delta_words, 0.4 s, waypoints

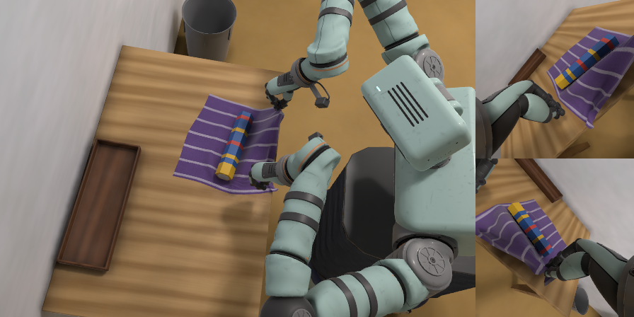R 181 902 536, 17 98 -3, -97 18 15, 0, tips 13 34 105, 19 43 106, 4 38 105. L 144 924 343, 13 99 -2, 98 -13 -15, 0, tips 11 -44 101, 17 -34 102, 3 -39 106. Base. Camera 1762, 8 91 40, 100 -9 0

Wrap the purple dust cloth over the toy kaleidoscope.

R right 1 down 1 away 6 tipleft 1t505535480i495475486m501490494 L right 1 up 22 near 3 tipright 3 open 1t499505501i503495503m500498500 B500500500
